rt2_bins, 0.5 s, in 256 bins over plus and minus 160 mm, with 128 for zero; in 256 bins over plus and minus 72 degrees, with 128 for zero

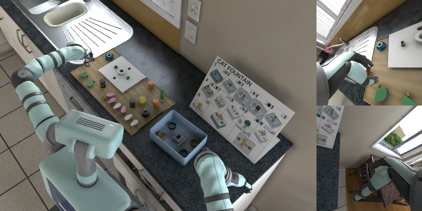R 365 -361 285, 0 0 -100, 64 -77 0, 81, tips 13 -10 103, 18 89 104, 3 90 105. L 499 610 84, 0 -1 -100, -78 -62 0, 30, tips 13 -18 104, 20 -60 105, 5 -61 105. Base. Camera -83 -455 1269, 43 41 -80, 69 -72 0

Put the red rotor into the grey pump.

0 128 128 128 128 128 128 0 128 128 128 128 128 128 128 128 128 127 180 125 128 129 143 161 128 128 128 128 128 128 128 128 128 128 128 128
